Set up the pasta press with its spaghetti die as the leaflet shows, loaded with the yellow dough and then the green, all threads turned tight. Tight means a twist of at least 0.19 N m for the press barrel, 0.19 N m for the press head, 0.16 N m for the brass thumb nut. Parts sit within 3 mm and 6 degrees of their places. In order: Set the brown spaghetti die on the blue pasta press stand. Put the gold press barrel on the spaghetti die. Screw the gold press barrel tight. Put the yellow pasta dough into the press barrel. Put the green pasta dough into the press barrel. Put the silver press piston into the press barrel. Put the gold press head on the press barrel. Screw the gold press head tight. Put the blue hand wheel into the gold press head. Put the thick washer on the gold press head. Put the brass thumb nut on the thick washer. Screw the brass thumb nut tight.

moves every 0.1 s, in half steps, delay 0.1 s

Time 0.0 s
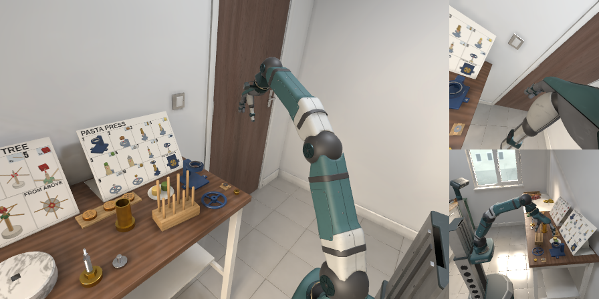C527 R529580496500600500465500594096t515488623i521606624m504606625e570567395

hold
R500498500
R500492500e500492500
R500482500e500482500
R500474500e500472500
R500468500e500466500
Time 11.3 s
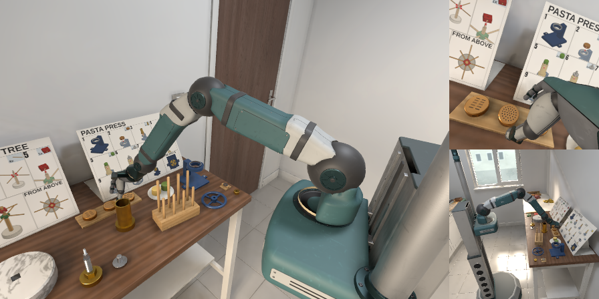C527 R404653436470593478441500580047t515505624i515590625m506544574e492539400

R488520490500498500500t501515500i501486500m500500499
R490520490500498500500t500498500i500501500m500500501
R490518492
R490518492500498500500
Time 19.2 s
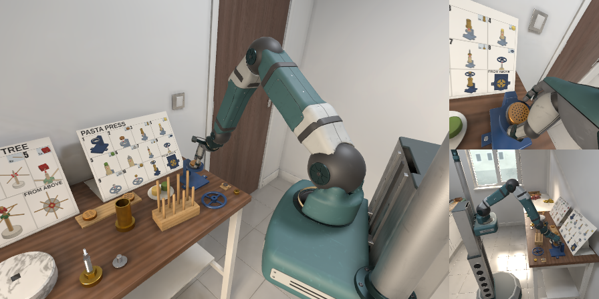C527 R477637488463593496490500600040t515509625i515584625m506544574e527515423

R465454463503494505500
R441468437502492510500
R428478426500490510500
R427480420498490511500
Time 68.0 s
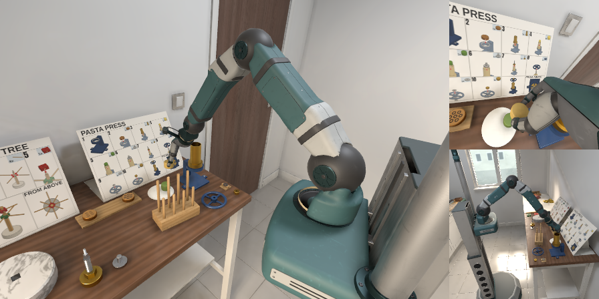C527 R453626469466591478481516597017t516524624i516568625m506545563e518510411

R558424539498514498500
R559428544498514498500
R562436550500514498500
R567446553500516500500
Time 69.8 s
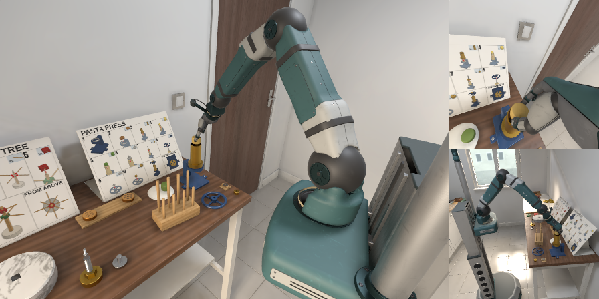C527 R477608488463591484501517598017t516524624i516568625m506545563e535498410

R500516500
R500510500
hold
hold
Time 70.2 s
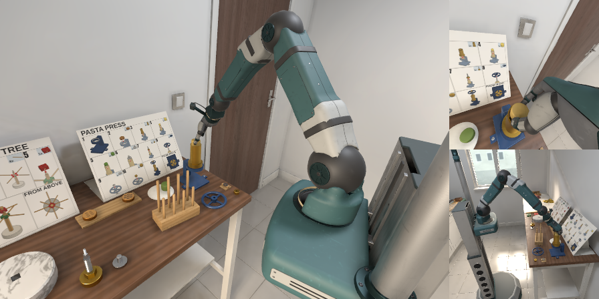C527 R477611488463591484501517598017t516524624i516568625m506545563e534500412

hold
Rt501503499i500496499
Rt500499500i500499500
Rt500498500i500502500
Rt500496500i500505500
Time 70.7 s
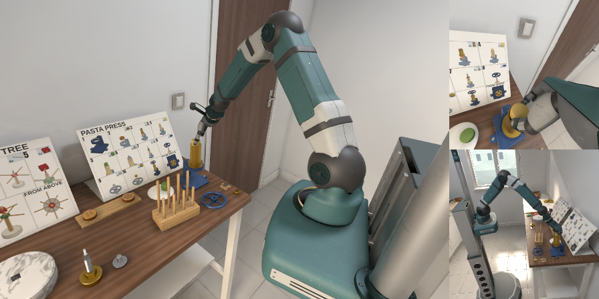C527 R477611488462591484501517598019t516523624i516569625m506545563e534500412

Rt500492500i500509500m500499503
Ri500509500m500499506
Ri500505500m500499507
Rm500500506
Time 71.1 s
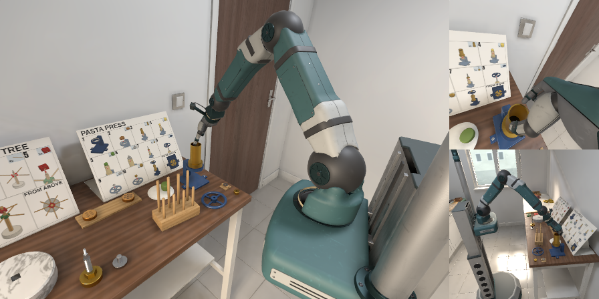C527 R477611488462591484501517598030t516516624i516578625m506544568e534500412

Rm500500505
hold
Ri499500500
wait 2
R498480498t499498500i500503500
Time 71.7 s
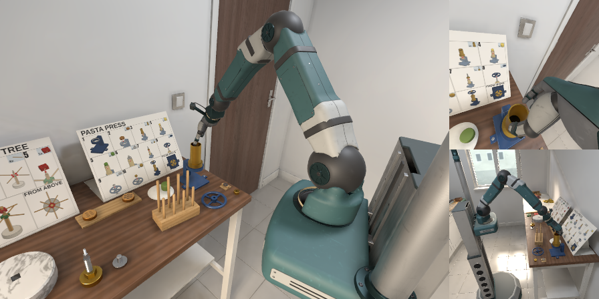C527 R477611488462591484501517598031t516514624i515579625m506543574e534500412

R489468498502496500500
R464492494505486497500
R438532489509474494500t500499500
R427560483510470492500
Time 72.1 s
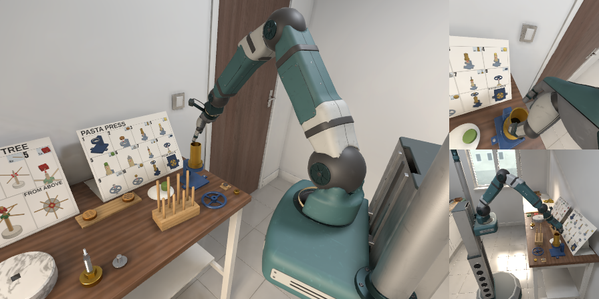C527 R474607487464592485497516599034t515513624i515581625m506543574e534499411

R428570479510468492500
R434572471510468490500
R441574466508468488500
R453582465508470490500
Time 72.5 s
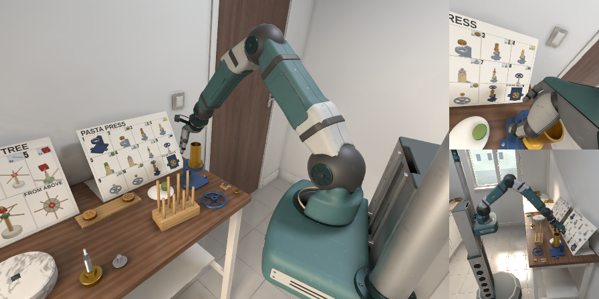C527 R460621483474595484475510596035t515513624i515581625m506543574e524509415

R470586466511476494500
R490580472512482499500
R504566481513490501500
R509552486509494502500
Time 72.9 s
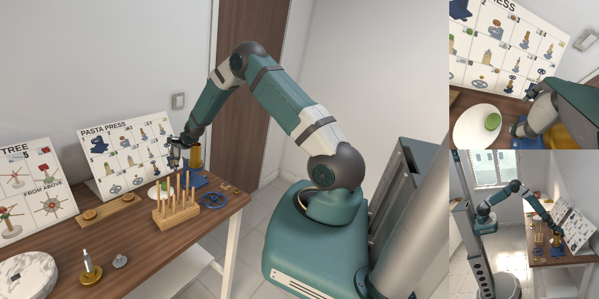C527 R454639477482597486459505591035t515513624i515581625m506543574e516519417

R508536490507496503500
R505520495
R502506498
hold
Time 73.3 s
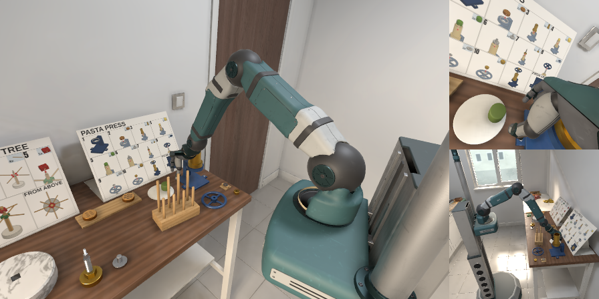C527 R455647475481598491455500589035t515513624i515581625m506543574e514523419

hold
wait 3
R483516489500496500500
R469532480500492500500
R465540479500492500500
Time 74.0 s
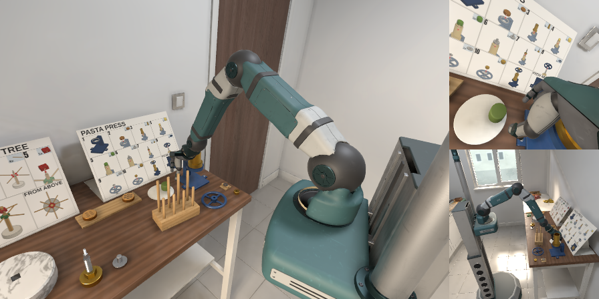C527 R454648474481598491455500589035t515513624i515581625m506543574e513524419

R469536482500494500500
R478534484500496500500
R483530489500496500500
R489516494
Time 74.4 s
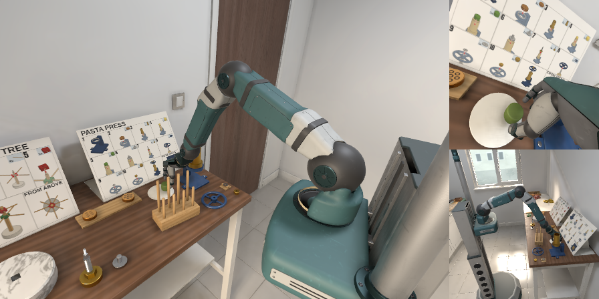C527 R448656470482598490450500587035t515513624i515581625m506543574e509531419

hold
R500500500
hold
Rt500505500i500495500
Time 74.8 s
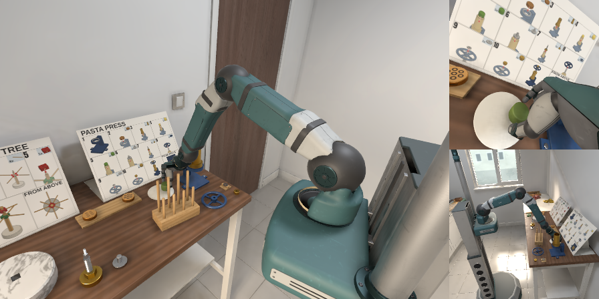C527 R446658470482598490449500586035t515513624i515581625m506543574e507533419

hold
Rt500505500i500495500
Rt500504500i500495500
Rt500504500
